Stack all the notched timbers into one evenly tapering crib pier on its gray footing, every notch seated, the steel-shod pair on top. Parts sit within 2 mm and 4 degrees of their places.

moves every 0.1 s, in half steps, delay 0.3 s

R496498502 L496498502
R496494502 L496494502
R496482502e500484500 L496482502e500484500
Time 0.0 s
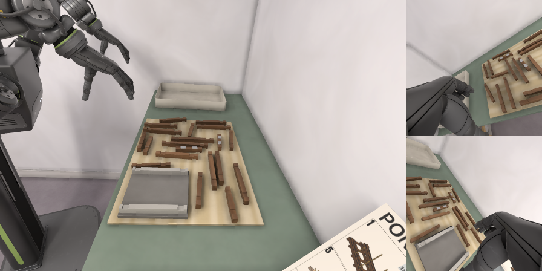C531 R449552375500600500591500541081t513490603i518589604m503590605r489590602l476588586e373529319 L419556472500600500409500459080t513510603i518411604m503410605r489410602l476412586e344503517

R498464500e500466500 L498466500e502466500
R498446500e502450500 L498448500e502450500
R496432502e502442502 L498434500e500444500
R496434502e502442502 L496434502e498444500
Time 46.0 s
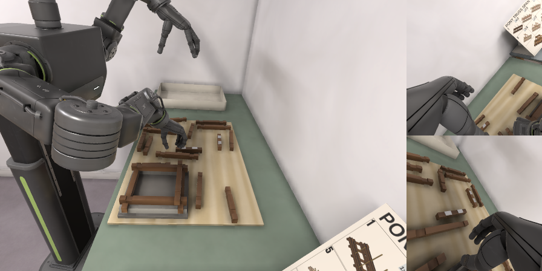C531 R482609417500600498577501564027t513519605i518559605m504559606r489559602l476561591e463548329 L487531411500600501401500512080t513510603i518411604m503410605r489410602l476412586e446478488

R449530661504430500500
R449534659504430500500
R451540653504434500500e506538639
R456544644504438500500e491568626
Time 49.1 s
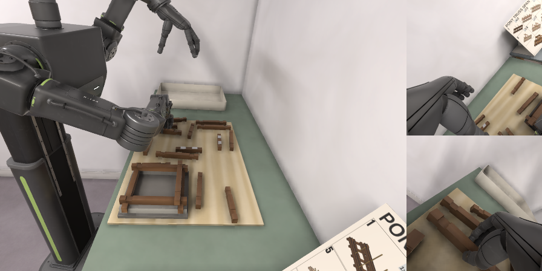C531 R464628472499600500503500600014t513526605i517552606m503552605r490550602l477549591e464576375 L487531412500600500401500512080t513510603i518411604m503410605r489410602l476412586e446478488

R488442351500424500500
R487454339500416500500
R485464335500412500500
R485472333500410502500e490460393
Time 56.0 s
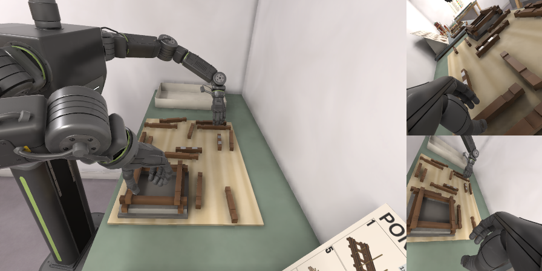C531 R481578329500600500560500580029t512519605i517560606m503560605r489560603l477562591e398538288 L525625491500600500492500600027t512480604i518441606m503441606r490440602l477439592e460550525

hold
L496498500
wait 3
L498516500t500498501i500504500m500504500r500503500l500502500
L500532500t500496501i500506500m500506500r500505500l500504500
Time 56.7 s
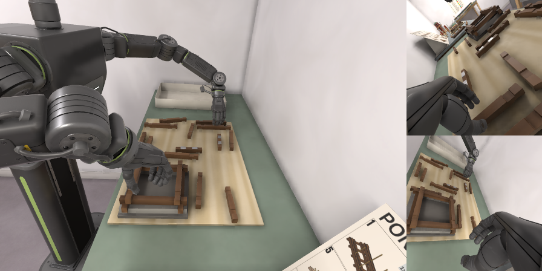C531 R480578329500600500560500580029t512519605i517560606m503560605r489560603l477562591e398538288 L525625491500600500492500600027t512480604i518441606m503441606r490440602l477439592e460550525

L500540500t500495501i500506500m500506500r500505500l500505500
L500534500t500494500i500506500m500506500r500505500l500505500
L498520500t500493500i500506500m500506500r500505500l500505500
Lt500493500i500506500m500506500r500505500l500505500
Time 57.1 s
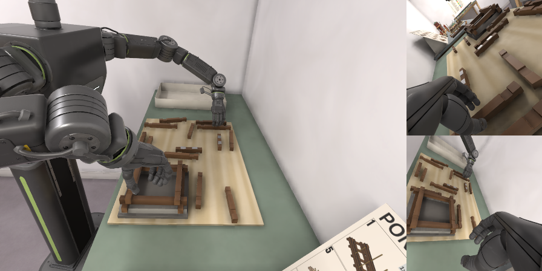C531 R480578329500600500560500580029t512519605i517560606m503560605r489560603l477562591e398538288 L525629491500600500492500600019t512477605i518446606m503446606r490444602l477442592e461552524

Lt501496499i500502499m500501499r500507500l500508500
L496498500t501495498i500502499r500506500
L496478498r500501499
L493454488m500501499r500502499
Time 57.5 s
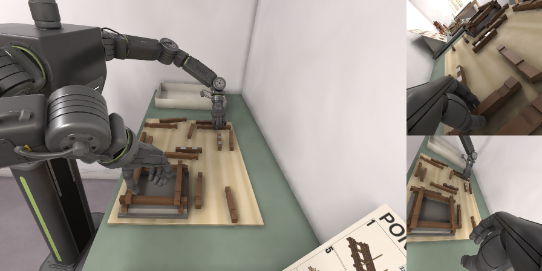C531 R480578329500600500560500580029t512519605i517560606m503560605r489560603l477562591e398538288 L526631491500600500492500600012t512475606i518450606m503450606r489450603l477449592e462553523

L482432457t499495499
L467424418500502500500r501500500
L454430385500504500500
L446440363e504462500
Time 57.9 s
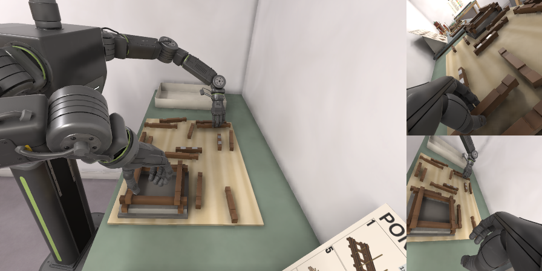C531 R481578329500600500560500580029t512519605i517560606m503560605r489560603l477562591e398538288 L525626489500600500492500600013t513475605i518449606m503449605r489451602l477453592e460550525

L442452352498504500500e515466489
L439460346498504500500e525470475
L437466346498506500500e536470464
L437470344e547472451
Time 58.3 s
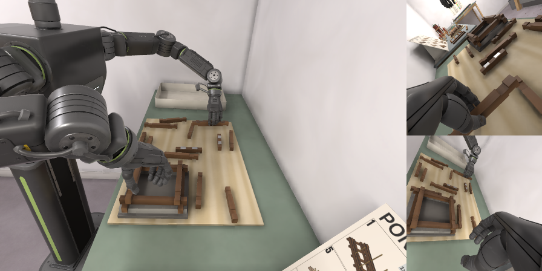C531 R480578329500600500560500580029t512519605i517560606m503560605r489560603l477562591e398538288 L517615469500600501494499600013t513475605i518449606m503449605r490450603l477453592e459544527

L437474344498504502500e556468435
L437478342498504502500e561462421
L437480342498504500500e563460405
L435484342498506500500e562458393
